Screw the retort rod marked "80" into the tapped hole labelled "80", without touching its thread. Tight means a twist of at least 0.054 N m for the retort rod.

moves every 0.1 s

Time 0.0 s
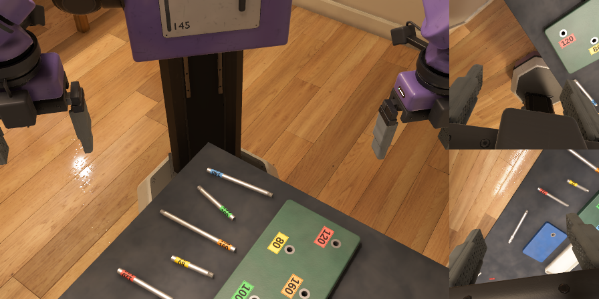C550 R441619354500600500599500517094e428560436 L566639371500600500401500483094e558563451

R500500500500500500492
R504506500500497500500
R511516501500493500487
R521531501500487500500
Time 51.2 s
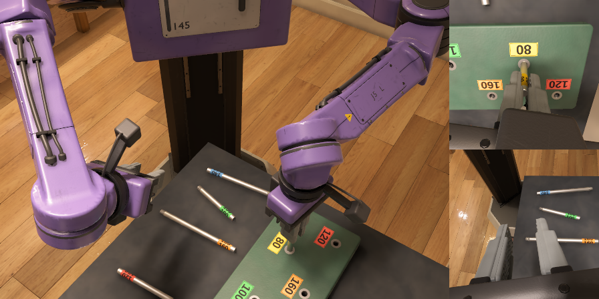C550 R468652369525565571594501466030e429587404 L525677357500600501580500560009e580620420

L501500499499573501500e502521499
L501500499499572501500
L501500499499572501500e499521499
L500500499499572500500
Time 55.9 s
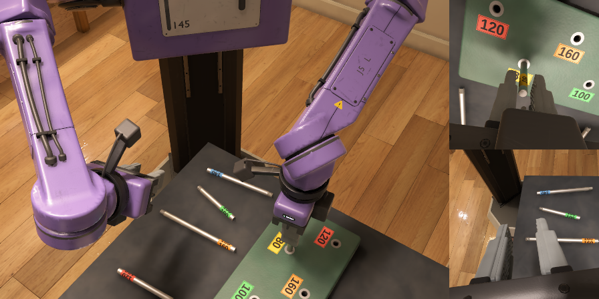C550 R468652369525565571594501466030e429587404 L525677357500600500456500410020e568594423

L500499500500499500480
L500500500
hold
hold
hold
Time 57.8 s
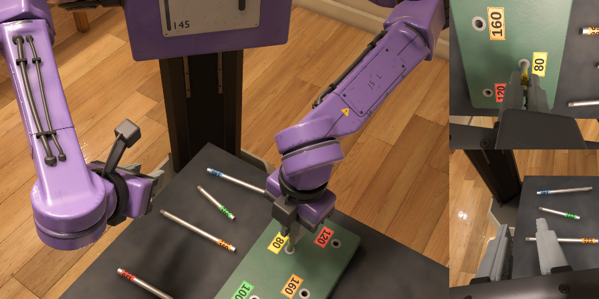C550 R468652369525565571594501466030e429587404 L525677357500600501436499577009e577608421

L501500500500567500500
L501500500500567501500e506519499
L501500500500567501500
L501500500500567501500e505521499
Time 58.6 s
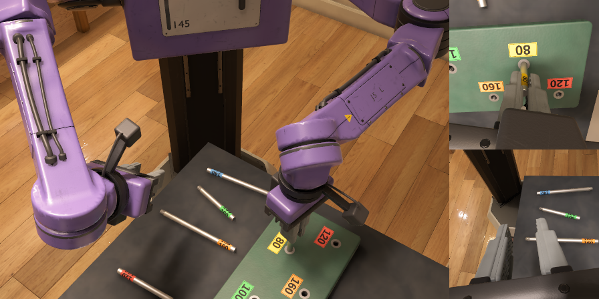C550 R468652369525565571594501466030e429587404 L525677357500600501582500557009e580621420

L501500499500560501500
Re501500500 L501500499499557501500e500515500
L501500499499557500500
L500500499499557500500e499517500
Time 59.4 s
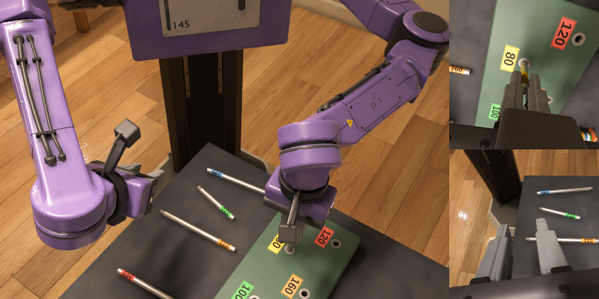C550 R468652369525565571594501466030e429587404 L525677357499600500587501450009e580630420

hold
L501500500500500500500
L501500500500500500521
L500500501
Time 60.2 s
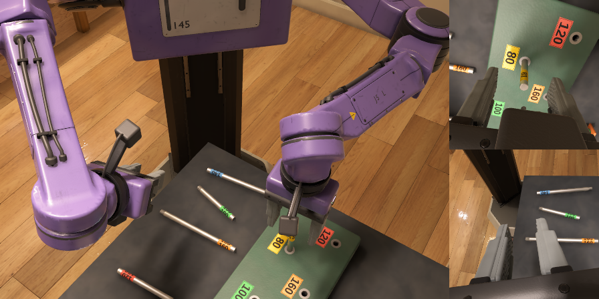C550 R468652369525565571594501466030e429587404 L525673358499600500586501450060e580628421

L506468531
L508470542
L509475548
L508481543
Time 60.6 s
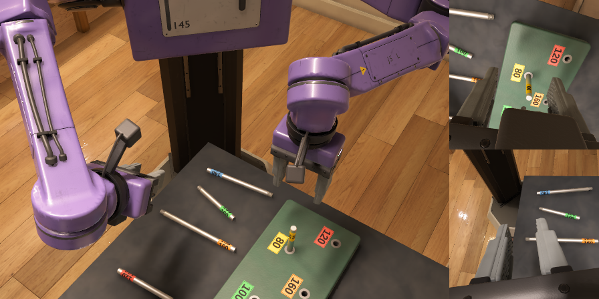C550 R468652369525565571594501466030e429587404 L528663372499600499586500450060e590622426

L505484533
L503490519502500500500
L501496509
hold
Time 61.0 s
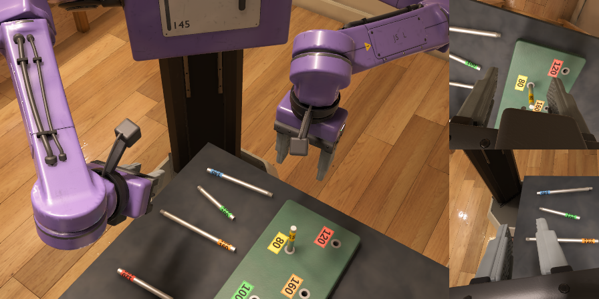C550 R468652369525565571594501466030e429587404 L529660379499600500586501450060e595619430

hold
hold
hold
hold
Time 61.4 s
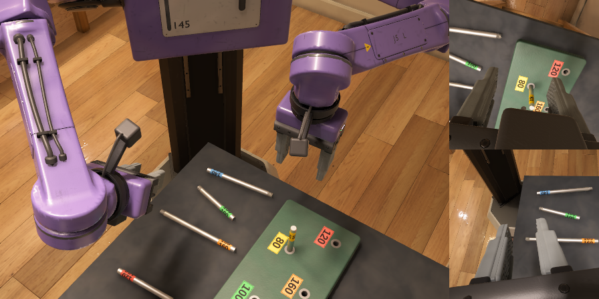C550 R468652369525565571594501466030e429587404 L529660379499600501586501450060e595619430

hold
hold
hold
hold
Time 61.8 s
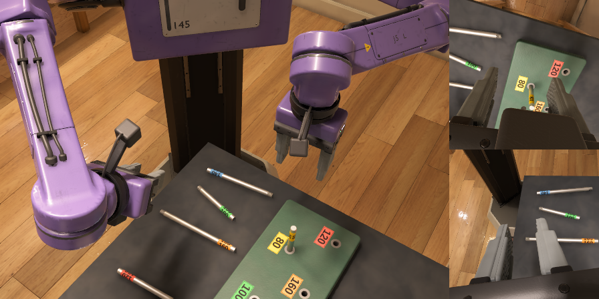C550 R468652369525565571594501466030e429587404 L529660379499600501586501450060e595619430

done
